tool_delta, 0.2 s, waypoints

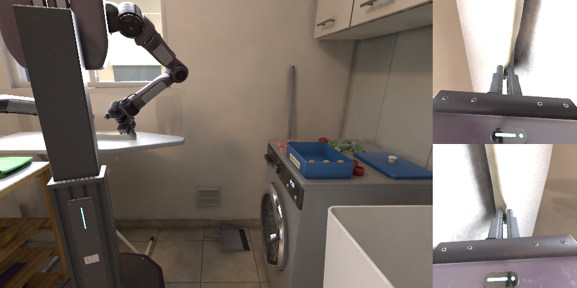R -473 337 1260, 8 77 64, 10 -64 76, 6. L -727 337 1291, 8 77 63, -10 64 -76, 6. Base. Camera 407, 0 30 95, 100 0 0

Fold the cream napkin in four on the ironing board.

R500474497500500500517 L500524498501500500518 B500500500
